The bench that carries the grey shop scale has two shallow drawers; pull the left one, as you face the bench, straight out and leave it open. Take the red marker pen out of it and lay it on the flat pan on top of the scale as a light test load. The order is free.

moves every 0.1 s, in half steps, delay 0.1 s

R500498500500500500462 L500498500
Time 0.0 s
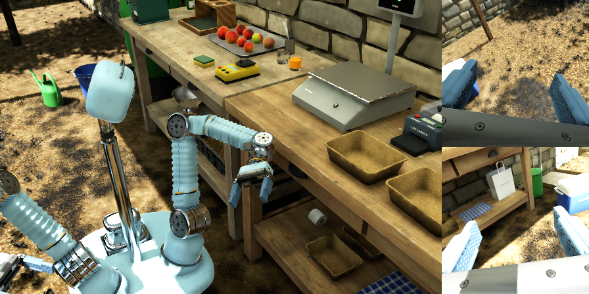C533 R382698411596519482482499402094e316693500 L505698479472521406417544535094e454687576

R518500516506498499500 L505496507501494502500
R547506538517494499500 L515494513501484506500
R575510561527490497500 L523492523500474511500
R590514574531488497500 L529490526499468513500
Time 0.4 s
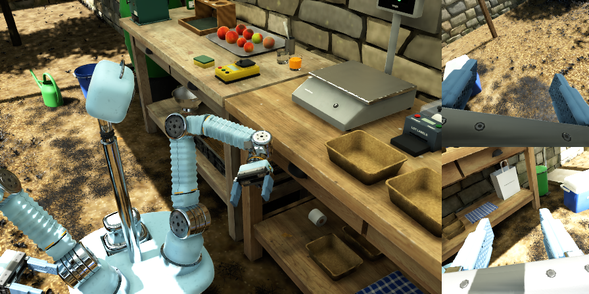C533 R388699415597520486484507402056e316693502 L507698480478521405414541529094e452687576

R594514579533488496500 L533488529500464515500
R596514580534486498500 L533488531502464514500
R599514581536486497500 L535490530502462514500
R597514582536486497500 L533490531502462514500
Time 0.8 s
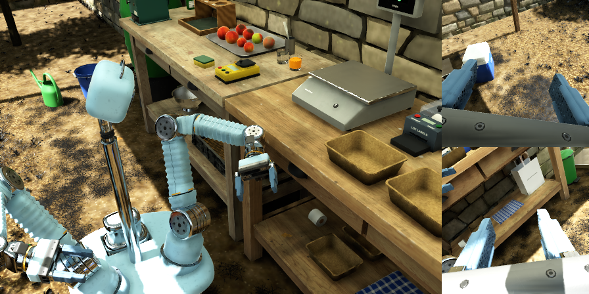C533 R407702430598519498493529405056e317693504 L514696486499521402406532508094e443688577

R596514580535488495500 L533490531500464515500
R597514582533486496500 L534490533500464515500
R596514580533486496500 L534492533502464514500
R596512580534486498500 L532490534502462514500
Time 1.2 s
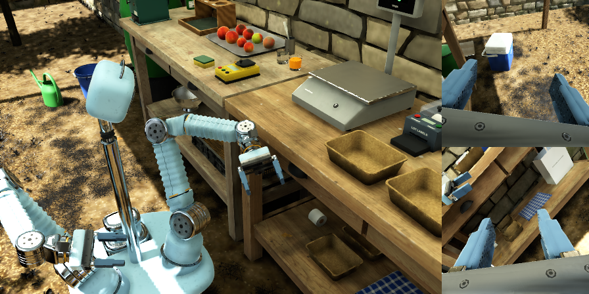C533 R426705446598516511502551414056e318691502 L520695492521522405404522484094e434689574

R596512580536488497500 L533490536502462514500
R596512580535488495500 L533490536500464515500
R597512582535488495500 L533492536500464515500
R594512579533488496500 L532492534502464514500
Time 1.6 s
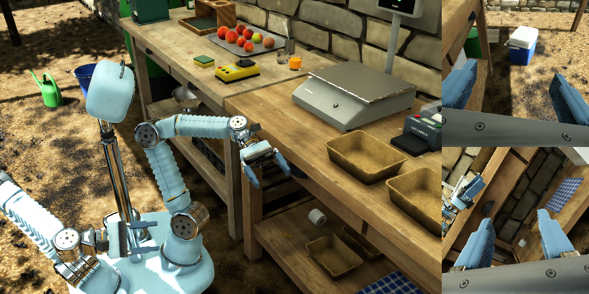C533 R445708461597510523510569429056e322688493 L527693499542526413409513460094e426688567

R596510580533486496500 L531492536502462514500
R596510578533486496500 L531492536502462514500
R596510578533488496500 L531492535501464513500
R594510579533488496500 L527492532501468513500
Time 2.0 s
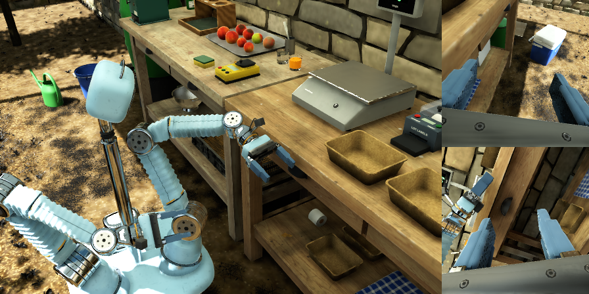C533 R464711476595502533517583447056e335682479 L533692506560533427421505438094e420686557

R595510581533488496500 L521494528500474511500
R596510580533488496500 L516496521501480508500
R596510580531490497500 L507496512500488504500
R596508580531488497500 L502496505
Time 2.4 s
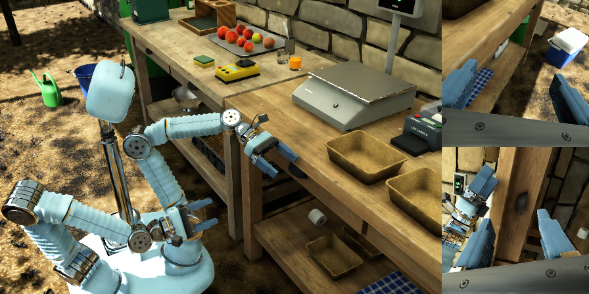C533 R483713492592492539522592469056e356679465 L538692511569537438433500426094e419685547

R595508581531488497500e643518476
R594508579531490495500e640526491
R594508579531490495500e638536500
R594510579531490495500
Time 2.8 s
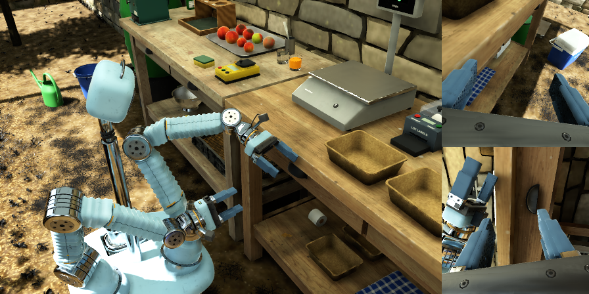C533 R502716507588481543525596490056e384682460 L538692511569537438434500425094e419685546

R594508579529490496500
R590506580525492498500
R589504583519494498500
R586502587513496499500
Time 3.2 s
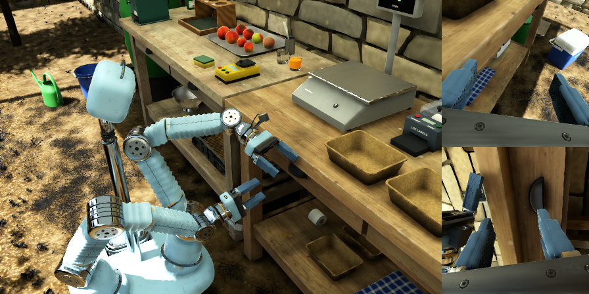C533 R520718522585471545527596510056e408691462 L538692511569537438433500425094e419685546

R581498585
R574496579e565542563
R563496564e551538556
R550498544e538532542
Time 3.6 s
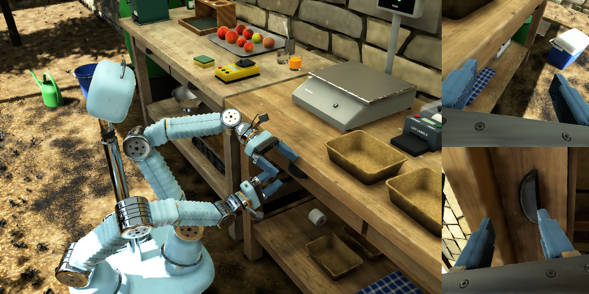C533 R536718538584469545527595514056e425701471 L538692511569537438433500425094e419685546

R530498524e524522524
Re512510512
R501496502
hold
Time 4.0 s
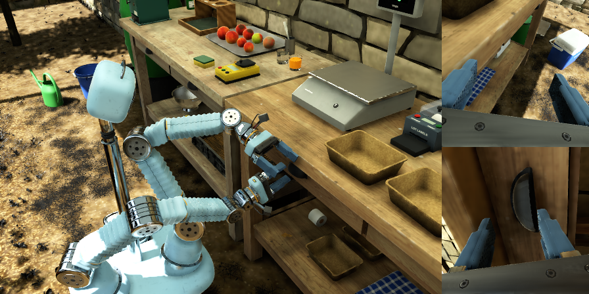C533 R542718543584469545527595514056e430705477 L538692511569537438433500425094e419685546

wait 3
R498494501 L497494499
L496492500
hold
hold
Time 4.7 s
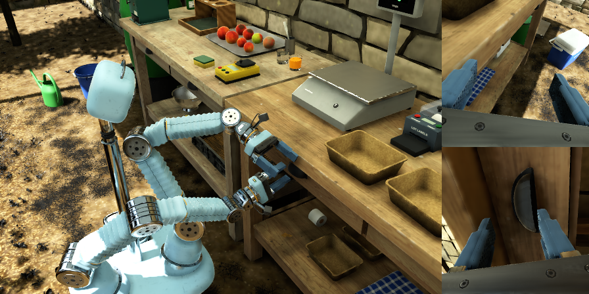C533 R542718543584469545527595514056e430705477 L538691511569537438433500425094e419685546

R497496499
hold
R503494501
R520492506502500499500
R538488512
R540486515
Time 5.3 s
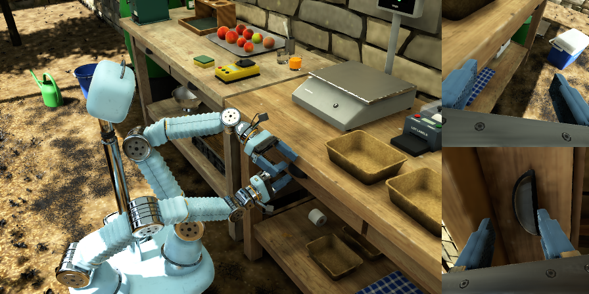C533 R545717543584469544527595515056e431706477 L538691511569537438433500425094e418685546

R531484515
R514488511
hold
hold
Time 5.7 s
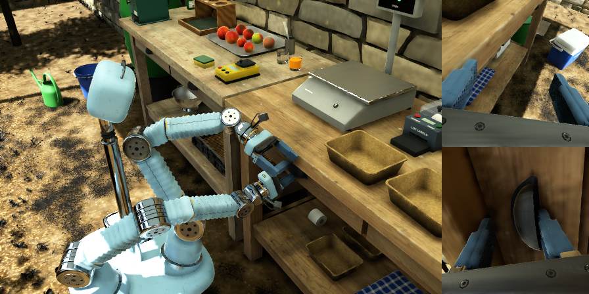C533 R550715546584469545527595515056e434710481 L538691511569537438433500425094e418685546

R499498498500500500460
R499498498500500500460
R498496501500500500460
R495484498501500497466
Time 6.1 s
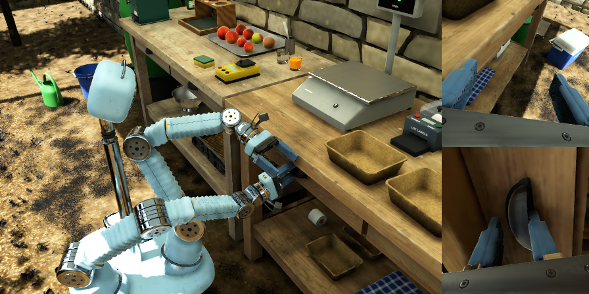C533 R551717546584470545526595514032e435711481 L538691511569537438433500425094e418685546

hold
R486476493
R474468485
R451466473
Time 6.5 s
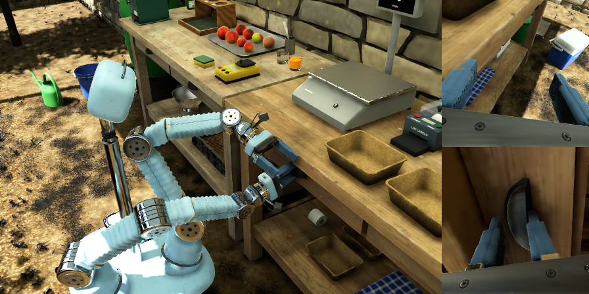C533 R550717546584470545526595514032e435711481 L538691511569537438433500425094e418685546

R428466460500498500500e446442462
R410466450496498506500
R408466449494498511500
R408466449491498515500
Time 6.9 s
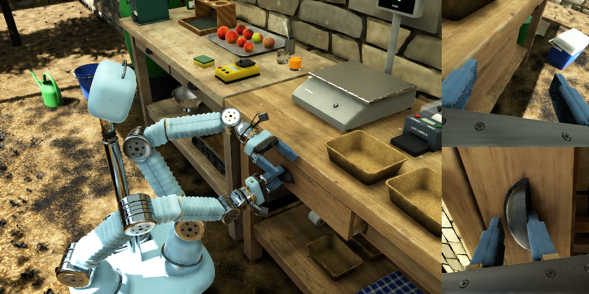C533 R537717538586475545522597512032e426701475 L538691511569537438433500426094e418685546

R405466448491498515500
R401468445492498517500
R404456446492500517500
R402460447493500514500
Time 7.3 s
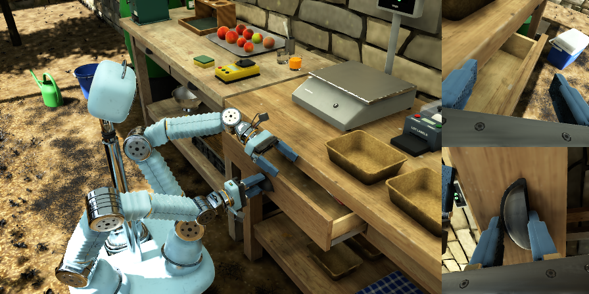C533 R519718529588492547507600504033e407689467 L538691511569537438433500426094e418685546

R402466447495500509500
R401472445500500500500
R404478446501500497500
R405482448
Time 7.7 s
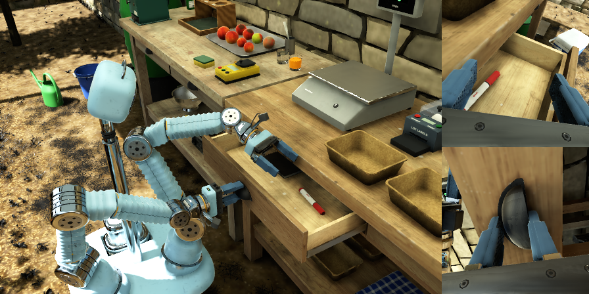C533 R500718519588502548499600499034e385682462 L538691511569537438433500426094e418685546

R405482448
R409482448
R415488452
R433488462
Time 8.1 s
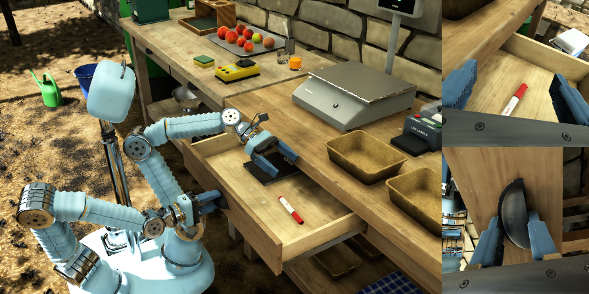C533 R482718509587502549499600499033e365679462 L538691511569537438433500426094e418685546

R450488472
R470488482
R485488491
hold
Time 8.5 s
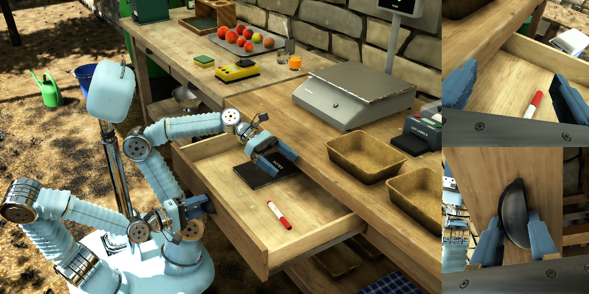C533 R474718505587501549499600499034e353679467 L538691511569537438433500426094e419685546

hold
R503488501 L493510503503510501460
R513490505 L487526506503522503460
R525490511 L482546508506532504460
R531492517 L482558508506536504464
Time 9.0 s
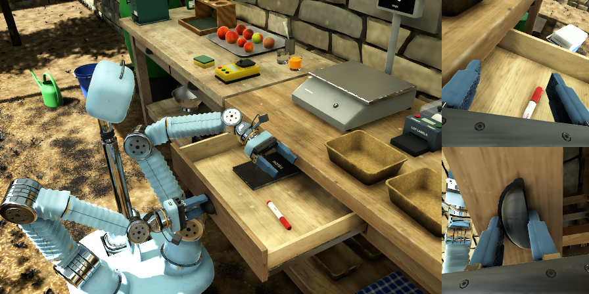C533 R474718505587501548499600499034e354679467 L536694512565539434429500430079e420685549

R531492515 L485570505506534504500
R523492512 L487574501504530505500
R516492506 L492562497503520503500
L498544495
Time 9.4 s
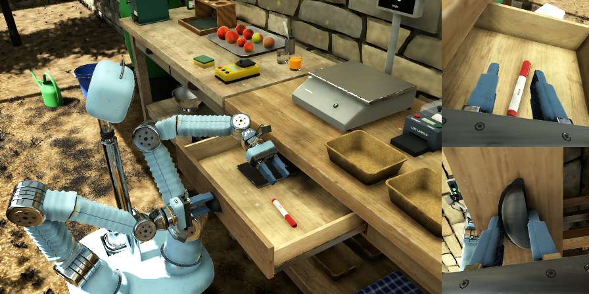C533 R479718508588501548500600500033e359679464 L533707513548543423415500448043e426685559

L500522496
R505492502 L499506498501500502500
L500498500
hold
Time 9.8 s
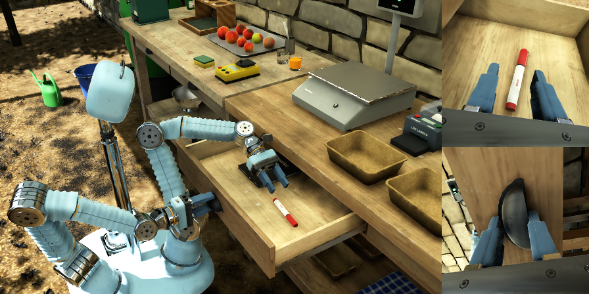C533 R479718508588500548500600500033e360679464 L533713512544544421413500451043e427685561

hold
hold
L499518494
L499538487
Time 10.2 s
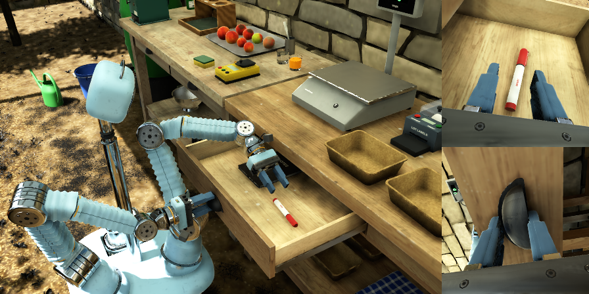C533 R479718508588500548500600500034e360679464 L533713512544544422413500451043e428685561

L499552483
L500550485
L501542488
L501528493
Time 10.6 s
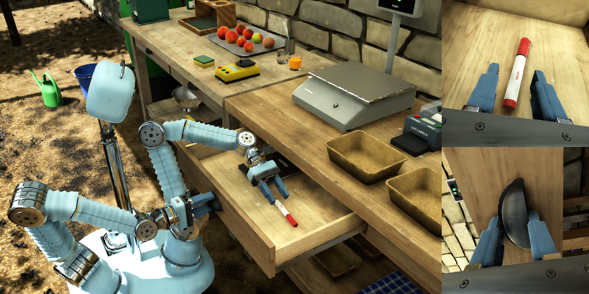C533 R479718508588500548500600500034e360679464 L533723508544544421413500451043e429685563

L500514496
hold
hold
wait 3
L503498501
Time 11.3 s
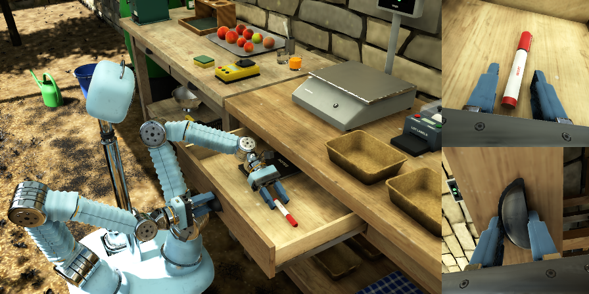C533 R479718508588500548500600500034e360679464 L533726508544544422413500451043e430685564

hold
hold
hold
L498496501500500500472
hold
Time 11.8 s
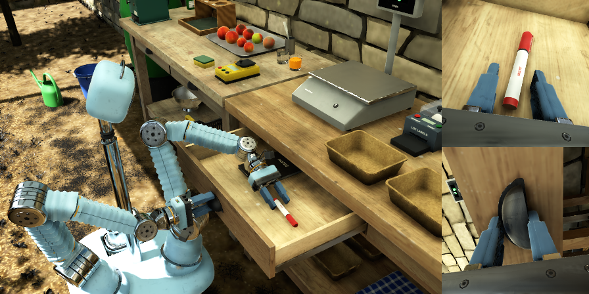C533 R479718508588500548500600500034e360679464 L534727508544544422413500451043e430685564

hold
L500498500
L500492500
L500466500
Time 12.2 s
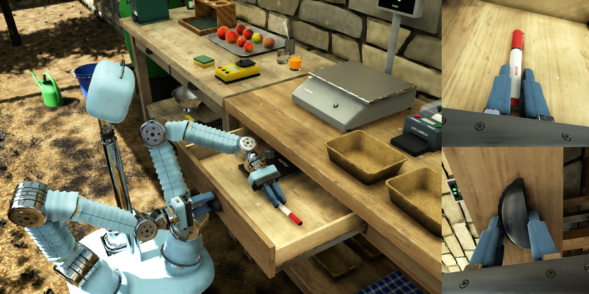C533 R479718508588500548500600500034e360679464 L534726508544544422413500451016e430685564

L501434502
L502404504499496498500
L502388505499494498500
L505380507499490498500e488492462
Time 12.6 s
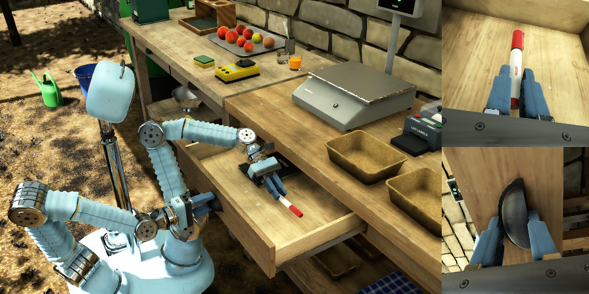C533 R479718508588500548500600500033e360679464 L534716508544544422413500451016e428685561

R508492503 L509378509498486496500e494490461
R520494511 L510378513498482496500e494490461
R539494520 L513378520498476495500e496490460
R555494530 L521386532495470493500e498492457
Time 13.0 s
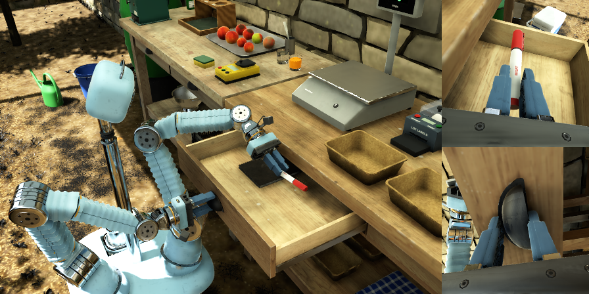C533 R480718508588500548500600500033e361679463 L535692510552543426418502443016e427683554

R563494533 L526394545495464493500
R565494535 L532410562497462493500
R565494535 L538424577497460493500
R565494535 L543440593496460491500
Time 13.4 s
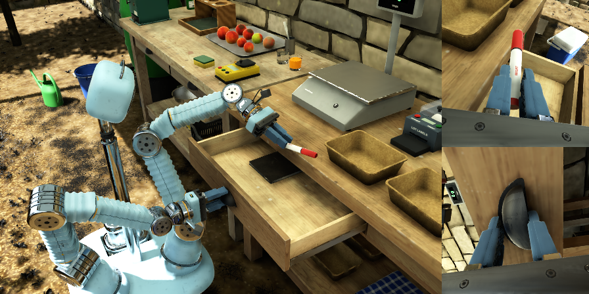C533 R491718514588500547500600500033e374680461 L540672518569540439433503426016e427681545

R565494535 L545450602496458491500
R563494533 L546460609497460493500
R559494531 L546464613497460493500
R549494527 L546470615497460493500
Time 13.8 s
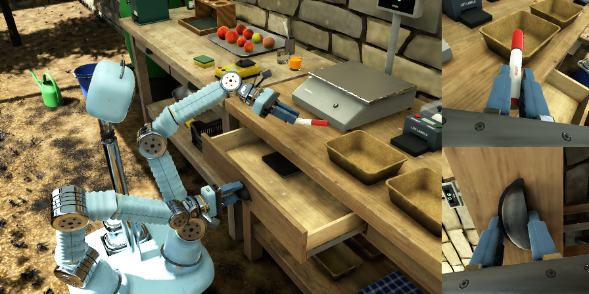C533 R504718521588500547500600500033e388682462 L549662537585534460456504411016e432679540

R537494519 L545474616497460493500
R522494510 L548478614497462493500
L555478614499462492500
L563482608499464492500
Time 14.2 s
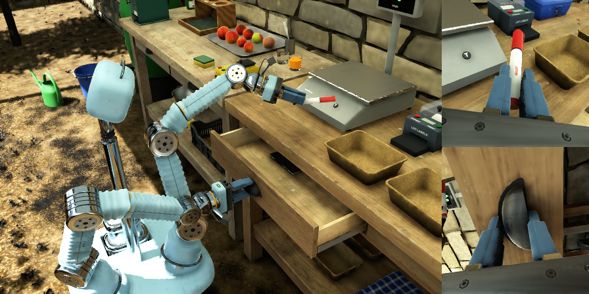C533 R511718525588500547500600500033e395684463 L558657560594530483481503402016e440677539

L570484605499464492500
L577486595497468493500
L582488586498470495500
L590490576498474495500
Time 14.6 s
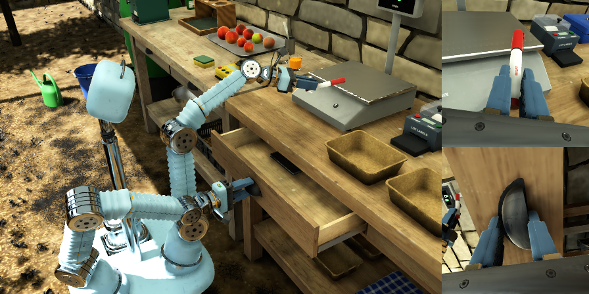C533 R511718525588500547500600500033e395684463 L570654578596526502502503400016e455676540

L594494565499478494500
L591496554500482496500
L579498540500486496500
L561498525498490496500
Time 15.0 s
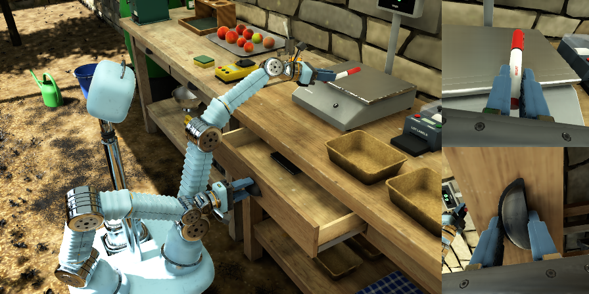C533 R511718525588500547500600500033e395684463 L590653593595524519519501402016e475679546

L544498516
L523496507499498498500
hold
hold
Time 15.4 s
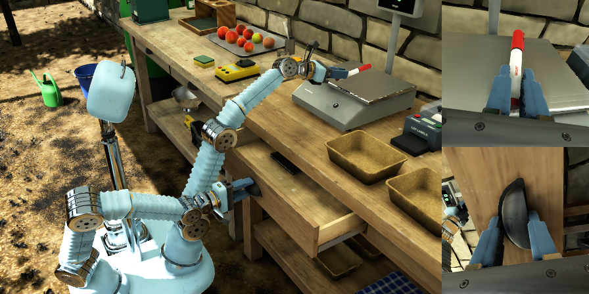C533 R511718525588500548500600500033e395684463 L600654597595523523524500403016e486683551

hold
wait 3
L497498499
hold
L497496499
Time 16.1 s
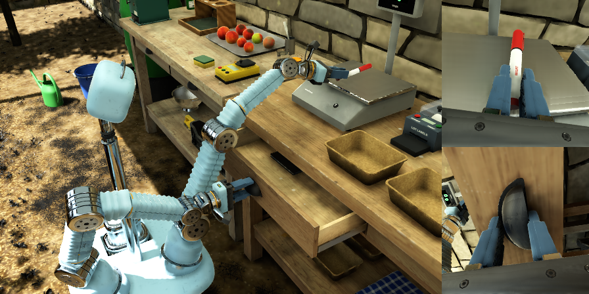C533 R511718525588500548500600500033e395684463 L600654597595522523524500403016e486683551

hold
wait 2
L510506502
L520514506
L526522508
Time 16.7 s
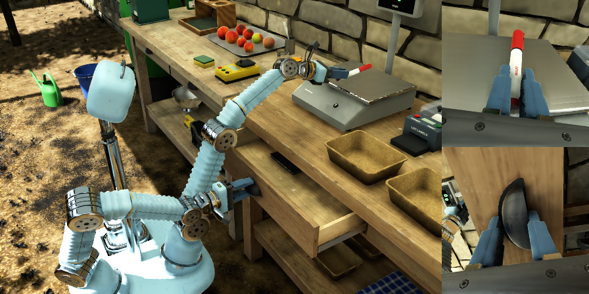C533 R511718525588500548500600500033e395684463 L601654597595522523524500403016e486683551

L520522506502498499500
L513520505
L507516501
L503510501500500500497
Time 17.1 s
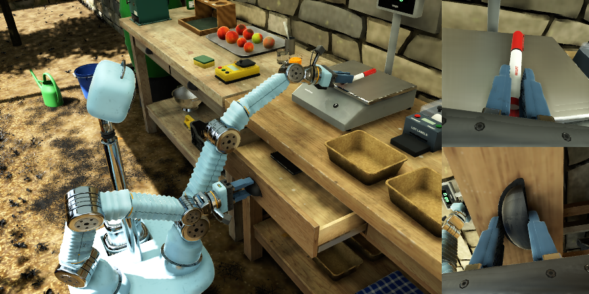C533 R511718525588500548500600500033e395684463 L605659598594522524525501403017e488684551

hold
hold
hold
hold
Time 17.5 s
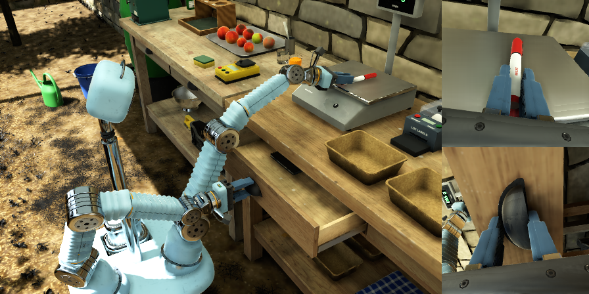C533 R511718525588500548500600500033e395684463 L606659598595521525525501403016e488684551

L501506502499500503530
hold
hold
hold
